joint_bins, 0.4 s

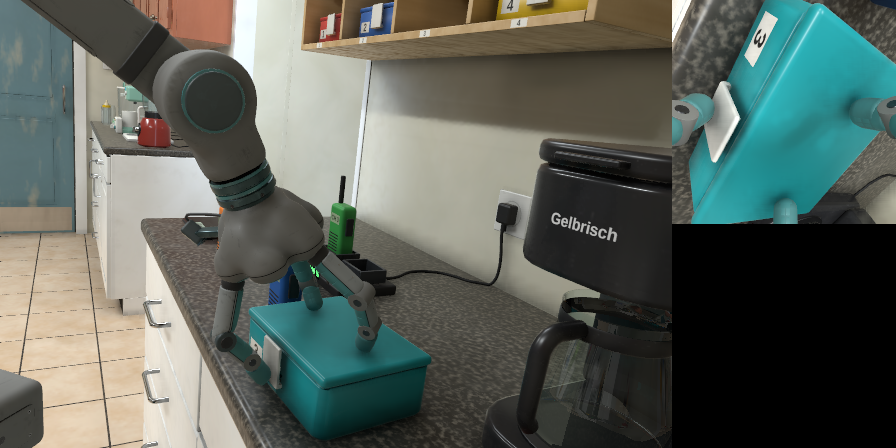R joints -46 -15 20 119 3 28 -6, 419 327 73, 31 36 -88, 57 67 47, 113, tips 0 -69 179, 56 34 178, -56 34 179. Camera 597 -196 330, -29 93 -23, 94 32 10

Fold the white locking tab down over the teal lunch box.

128 125 116 118 124 168 133 192 128 118 128 138 134 128 117 134 128
